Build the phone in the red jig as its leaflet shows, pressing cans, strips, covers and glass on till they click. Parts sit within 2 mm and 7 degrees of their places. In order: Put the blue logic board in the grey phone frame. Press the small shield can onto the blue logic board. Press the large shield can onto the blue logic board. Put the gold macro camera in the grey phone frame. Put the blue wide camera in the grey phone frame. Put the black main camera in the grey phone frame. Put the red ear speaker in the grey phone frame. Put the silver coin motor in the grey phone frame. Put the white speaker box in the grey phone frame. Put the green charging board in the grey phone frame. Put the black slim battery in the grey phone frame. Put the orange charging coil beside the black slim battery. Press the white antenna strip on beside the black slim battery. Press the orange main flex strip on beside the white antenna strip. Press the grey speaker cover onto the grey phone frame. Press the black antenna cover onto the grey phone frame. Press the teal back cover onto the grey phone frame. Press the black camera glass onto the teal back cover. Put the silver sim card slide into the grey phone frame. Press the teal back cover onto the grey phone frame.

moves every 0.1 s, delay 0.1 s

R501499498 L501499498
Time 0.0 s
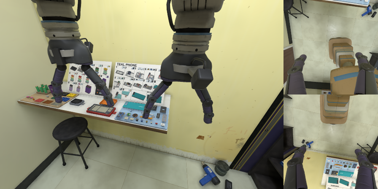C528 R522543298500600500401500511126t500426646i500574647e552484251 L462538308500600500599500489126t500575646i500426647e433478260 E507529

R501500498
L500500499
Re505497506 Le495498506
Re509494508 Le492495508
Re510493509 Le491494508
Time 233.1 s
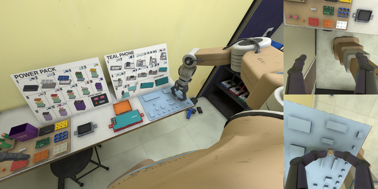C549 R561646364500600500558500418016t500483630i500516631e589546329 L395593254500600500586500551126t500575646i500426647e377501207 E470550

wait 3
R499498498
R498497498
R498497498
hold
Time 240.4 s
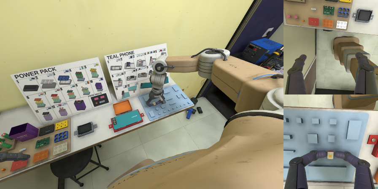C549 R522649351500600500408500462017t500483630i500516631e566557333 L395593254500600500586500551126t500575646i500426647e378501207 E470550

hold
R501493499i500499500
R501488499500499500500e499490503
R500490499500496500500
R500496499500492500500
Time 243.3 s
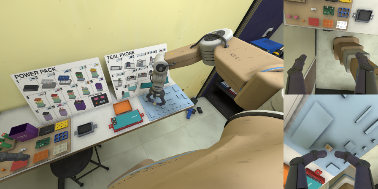C549 R522645351500600500591500459017t500483630i500516631e564543336 L395593254500600500586500551126t500575646i500426647e378501207 E470550

R500498499500474501500
R501498499500474500500
R500498499500474500500
R501498499500475500500
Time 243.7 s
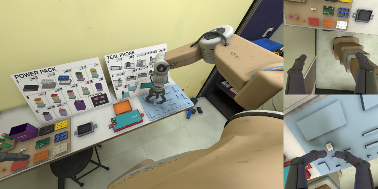C549 R522645351499600500600501499017t500483630i500516631e563541336 L395593254500600500586500551126t500575646i500426647e378501207 E470550

R501498499500475500500
R500499499500478500500
R500499499500484500500
R501498499500490500500
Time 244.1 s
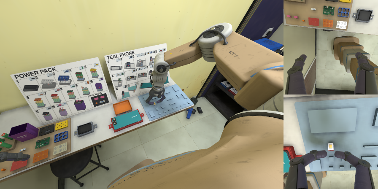C549 R522645351500600499594501533017t500483630i500516631e562539336 L395593254500600500586500551126t500575646i500426647e378501207 E470550

hold
hold
hold
R500505499501500500500
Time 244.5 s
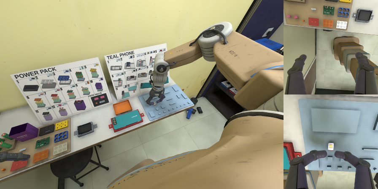C549 R523645351500600499592501539017t500483630i500516631e562539336 L395593254500600500586500551126t500575646i500426647e378501207 E470550

R501511500
R501510500
R501506499
hold
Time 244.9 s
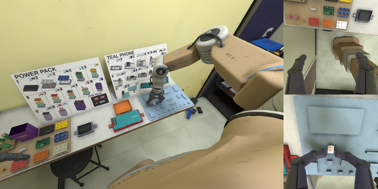C549 R522649351500600500592500539017t500483630i500516631e561541336 L395593254500600500586500551126t500575646i500426647e378501207 E470550

hold
hold
R500499499t500505500i500495500
hold
Ri500495500
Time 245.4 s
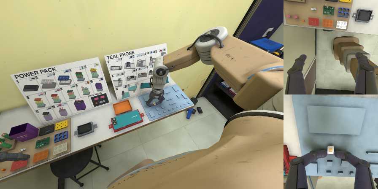C549 R523649351500600500592500539015t500484630i500516631e561542336 L395593254500600500586500551126t500575646i500426647e378501207 E470550

Rt500499500i500498499
Rt500501498i500495497
Rt500502498
Rt500503498i500495497
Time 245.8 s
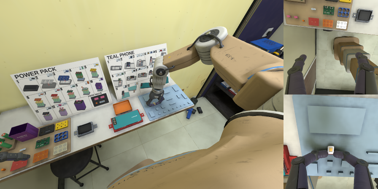C549 R522649351500600500592500539011t500486630i500513631e561542336 L395593254500600500586500551126t500575646i500426647e378501207 E470550

Ri500496499
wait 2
R501494499i500497499
R500488498
R496485493t500503499i500496498
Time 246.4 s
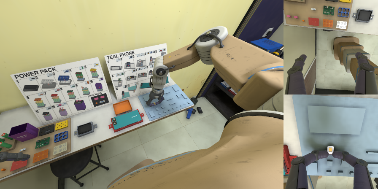C549 R523648351500600500592500539008t500487629i500511630e561542336 L395593254500600500586500551126t500575646i500426647e378501207 E470550

R491485485
R482488472
R474491459t500503499
R470494453
